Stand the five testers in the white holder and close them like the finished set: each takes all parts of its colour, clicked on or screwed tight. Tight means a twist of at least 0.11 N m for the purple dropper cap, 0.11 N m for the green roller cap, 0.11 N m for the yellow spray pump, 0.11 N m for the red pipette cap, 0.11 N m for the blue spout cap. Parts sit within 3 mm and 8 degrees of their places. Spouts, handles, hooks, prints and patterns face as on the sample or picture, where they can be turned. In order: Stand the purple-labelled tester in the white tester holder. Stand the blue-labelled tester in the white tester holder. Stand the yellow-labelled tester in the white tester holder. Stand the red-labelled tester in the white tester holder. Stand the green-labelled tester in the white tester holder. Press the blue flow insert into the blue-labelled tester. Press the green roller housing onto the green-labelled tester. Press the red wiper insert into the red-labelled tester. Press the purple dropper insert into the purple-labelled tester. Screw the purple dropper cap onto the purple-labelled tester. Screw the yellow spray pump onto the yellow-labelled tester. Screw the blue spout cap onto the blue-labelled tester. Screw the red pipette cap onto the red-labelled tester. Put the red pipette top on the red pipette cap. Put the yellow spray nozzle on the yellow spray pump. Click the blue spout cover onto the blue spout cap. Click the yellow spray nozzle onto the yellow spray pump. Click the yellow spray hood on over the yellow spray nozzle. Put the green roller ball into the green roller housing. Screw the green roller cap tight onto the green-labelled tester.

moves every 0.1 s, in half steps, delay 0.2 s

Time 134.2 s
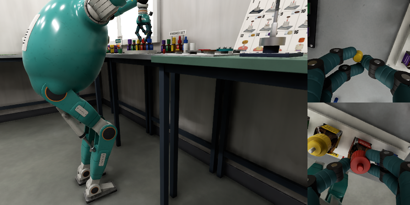C516 R484484560499600500589501454021t500481644i512518646m488519647e510404492 L487470613512599501431509428000t500511645i512489647m488501642e414430643

Rt500498500
R502496499t500499500
R502482499t500500499
R503466500t500501501i500498500m500498500
R525462502500490500500
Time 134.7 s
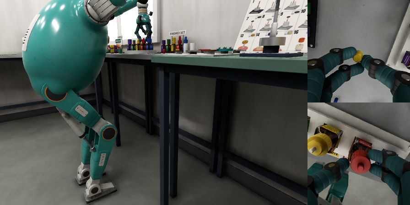C516 R483483560499600500589501454026t500478644i512521646m488522647e510404492 L487469613512599501431509428000t500511645i512489647m488501642e414430643

R552470504500478500500t500500501
R579496502500472500500t500501500i500498500m500497499
R595520505500468500500t500507498i500494499m500493498
R598538505500466500500t500502500i500499500m500498500e523538494
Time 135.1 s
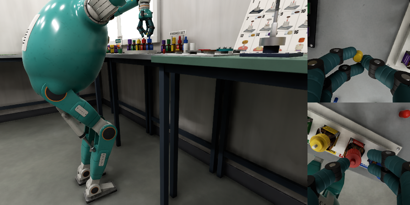C516 R489476560499600500592501461024t500479645i512520646m488520647e511404489 L487469613512599501431509428000t500511645i512489647m488501642e414430643

R588546505500466497500t500506498i500496499m500496499e519534498
R568546504500466497500t500497501i500503501m500503501
R548546502500466500500t500497501m500503501
R530540501500466500500
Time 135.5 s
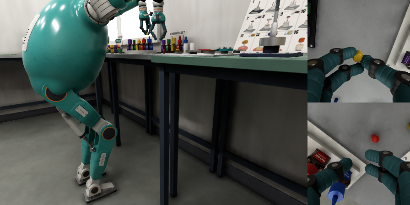C516 R509483561500600500599501485017t500482644i512517646m488516646e516412487 L487470613512599501431509428000t500511645i512489647m488501642e414430643

R514532501502468499500
R504516502502480499500
hold
R500500500
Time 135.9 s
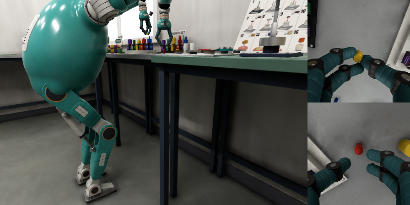C516 R517492561500600500599500510022t500480645i512519647m488519647e519418487 L487469613512599501431509428000t500511645i512489647m488501642e414430643

hold
R499504498
R499518498
R499532498
R500536500
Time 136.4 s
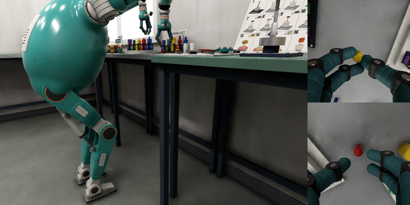C516 R517493561500600501599500513022t500480645i512519647m488519647e519419487 L487469613512599501431509428000t500511645i512489647m488501642e414430643

R500530500t500503500i500496500m500496500e502506506
R500520500t500504500i500495500m500495500
R500508500t500504500i500495500m500495500
R500504500t500504500i500495500m500495500
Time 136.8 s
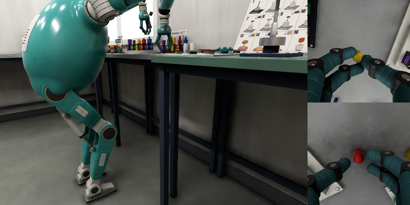C516 R517500561500600500599500513021t500480645i512519647m488519647e520421488 L487469613512599501431509428000t500511645i512489647m488501642e414430643

Rt500504500i500495500m500495500
Rt500504500i500495500m500495500
Rt500499500i500499500m500494500
Rm500494500
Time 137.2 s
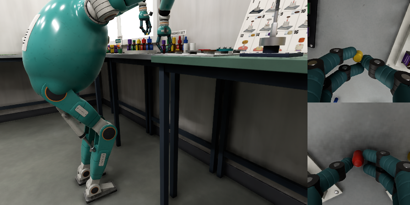C516 R517501561500600501599500513011t500485645i512513647m488513647e520421489 L487470613512599501431509428000t500511645i512489647m488501642e414430643

R500498500502500499500m500494500
R496488498506498492500t500505499i500496499m500498499
R487474497513498487500t500510497i500492497m500496497
R473460496510498490500t500514495i500488496m500494496
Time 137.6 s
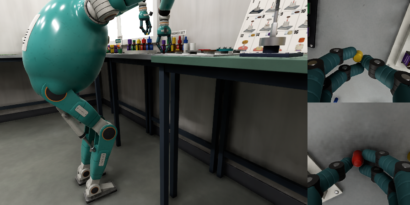C516 R517501561500600501599500513009t500484645i512513647m488506647e520421488 L487470613512599501431509428000t500511645i512489647m488501642e414430643

R459452495i500487495
R448444494500498500500i500486495m500495498
R438438494i500484494e481462495
R432436494498498501500e477458498
